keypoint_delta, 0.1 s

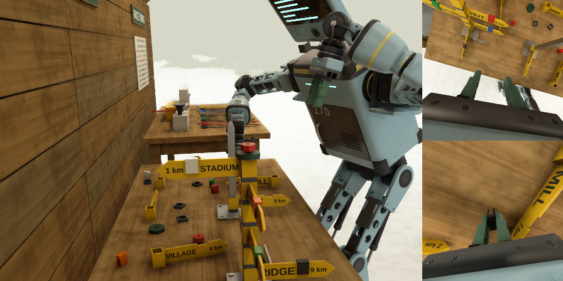R 102 556 1718, 0 100 0, 60 0 -80, 15. L 285 157 1082, -29 96 -3, -12 -1 99, 47. Base. Camera 610, -1 23 97, 100 4 0

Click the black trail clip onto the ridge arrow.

R514468470506500486485500508 L500500500 B500500500
